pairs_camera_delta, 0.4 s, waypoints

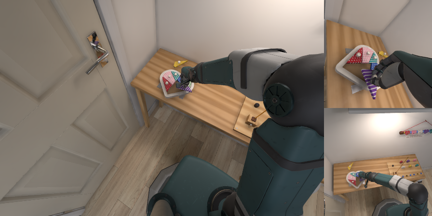R 115 -123 755, 1 47 88, -16 -87 46, 7, tips 15 35 125, 24 57 125, 6 57 126. Camera 689, 0 -46 -89

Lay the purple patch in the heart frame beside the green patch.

position x=-30 y=-12 z=+34 rotation rx=+0.4 ry=-1.2 rz=-2.6 grip=-7 thumb thumb_x=-1 thumb_y=+5 thumb_z=-1 index index_x=+0 index_y=-3 index_z=-1 middle middle_x=+1 middle_y=-4 middle_z=-2
